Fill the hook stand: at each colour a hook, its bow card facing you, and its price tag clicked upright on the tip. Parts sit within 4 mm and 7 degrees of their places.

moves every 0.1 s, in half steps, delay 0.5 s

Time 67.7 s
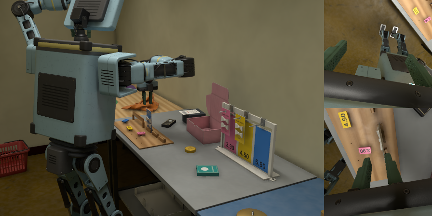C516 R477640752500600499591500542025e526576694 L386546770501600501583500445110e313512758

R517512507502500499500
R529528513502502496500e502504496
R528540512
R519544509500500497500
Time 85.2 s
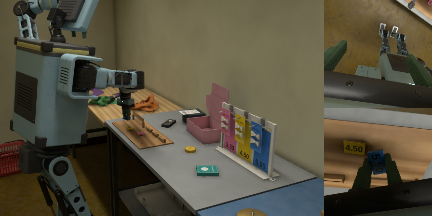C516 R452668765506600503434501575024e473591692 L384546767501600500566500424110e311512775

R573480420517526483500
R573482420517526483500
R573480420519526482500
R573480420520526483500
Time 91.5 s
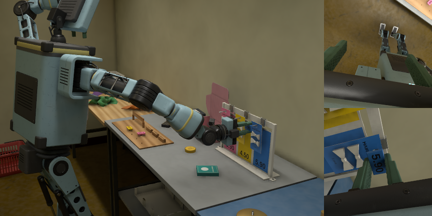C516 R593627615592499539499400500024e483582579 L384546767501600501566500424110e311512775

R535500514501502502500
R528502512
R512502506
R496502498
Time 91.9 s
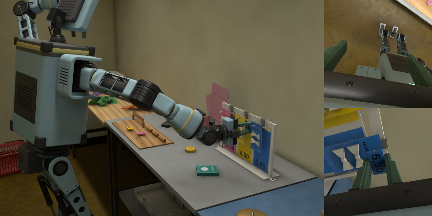C516 R594627615592499539499400500024e484582581 L383546766501600501565500424110e311512775

R493502497
hold
hold
hold
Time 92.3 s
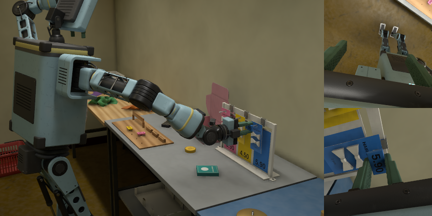C516 R594627615592499539499400500024e484582580 L383546766501600501565500424110e311512775

R497502500500500500515
R496502498
hold
hold
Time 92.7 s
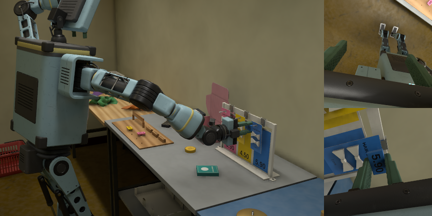C516 R594627615592499539499400500024e484582579 L384546767501600501566500425110e311512775

hold
hold
hold
R472502495501500504500
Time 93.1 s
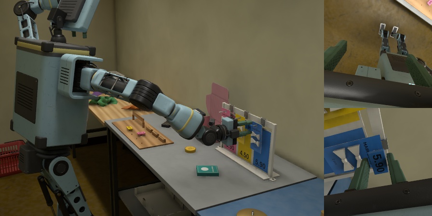C516 R593627614592499539499400500039e483582579 L384546767501600501566500424110e311512775

R442506495503500508500
R432512519507502517500
R436520551513500528500
R440524570514500534500
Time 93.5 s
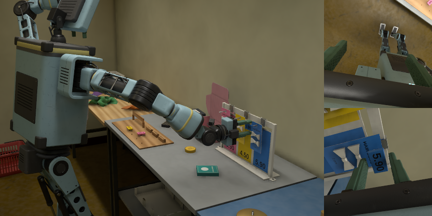C516 R593627615592499539499400500039e483582579 L384546767501600501566500424110e311512775

R441528572513502535500
R440526570513504532500
R437526570514506534500
R436528568513508535500
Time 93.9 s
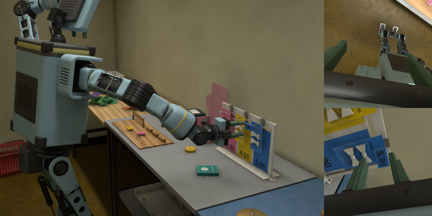C516 R582629617592506538509400495039e475579570 L384546766501600501566500424110e311512775

R437528570513508535500
R437526570512510533500
R437526570512510533500
R436528568512512533500
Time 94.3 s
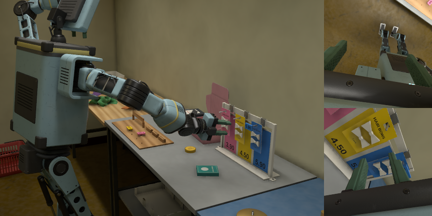C516 R569634633589525538532407485039e474578568 L384546767501600501566500424110e311512775

R436526568512512533503
R436524568510514532500
R437524570510516532500e540504550
R436524568509516533500e542500556
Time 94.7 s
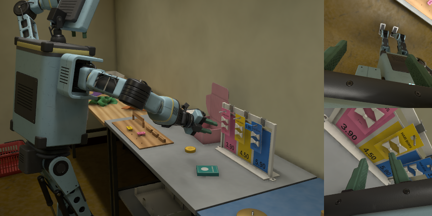C516 R555640648583543535553419473039e477578571 L384546767501600501566500424110e311512775

R437520567508516531500
R434524569508518531500
R434524569508520531500
R436524568507520530500
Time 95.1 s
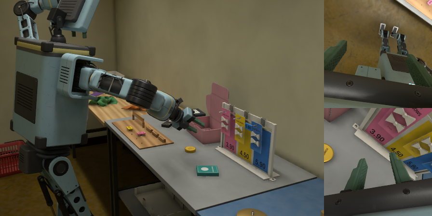C516 R541645663574559532567437461042e484580580 L384546767501600501566500424110e311512775

R436522568505520531500e533506580
R434522566504520529500e529506585
R434520566503522528500
R433522568503524528500
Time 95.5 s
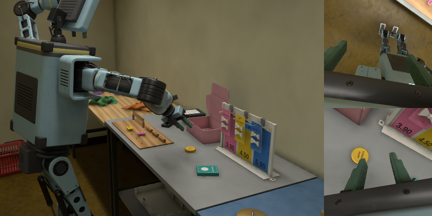C516 R527650678563573527573456448042e493581594 L384546767501600501566500424110e311512775

R434520569501524529500
R433520568501524529500e506516587
R433520568500524527500e502516585
R433520568499524526500e497518586
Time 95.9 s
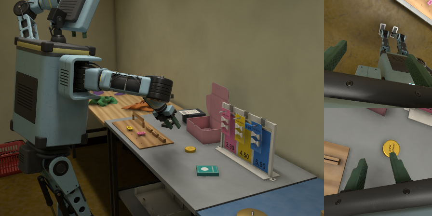C516 R513655692549585521572474435042e499584611 L384546767501600501566500424110e311512775

R433522565497524527500
R434518566497526527500
R433518568496526525500
R434518566495524523500
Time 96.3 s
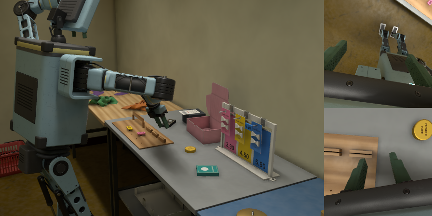C516 R499659707533593514562489423042e501587630 L384546767501600501566500424110e311512774

R438516561493524522500e472520574
R447514550494520519500e475514562
R461510538495516513500
R480506520
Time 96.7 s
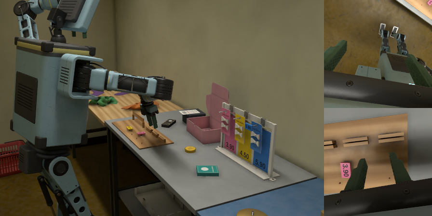C516 R485663721516598507548498412042e498593649 L384546767501600501566500424110e311512775

R494500509501502502500
hold
hold
R500520497500500500500
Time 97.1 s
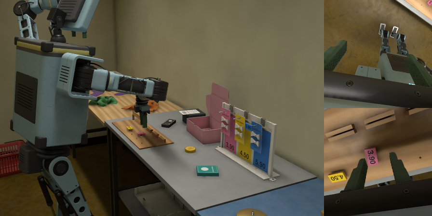C516 R473667734502600501533500406042e492597662 L384546767501600501566500424110e311512775

R498538497
R497546495
R499542498500502500500
R500538500
